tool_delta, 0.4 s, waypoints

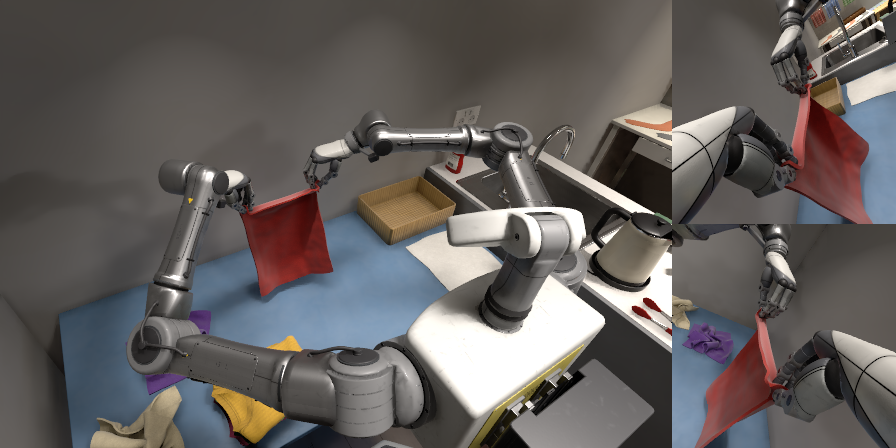R -15 675 949, -23 97 -2, -97 -23 -8, 1, tips 18 48 132, 26 65 136, 7 65 136, -12 58 131. L -208 678 830, 12 97 19, -51 23 -83, 0, tips 18 -45 133, 27 -59 136, 7 -58 135, -12 -52 132. Base. Camera 1081, 4 66 75, 100 -5 0

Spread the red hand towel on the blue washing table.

R456468458497499505499t501517492i497483494m500491496r500500500 L506434481504498494500t502478490i495516493m499508496r500500500 B500500500
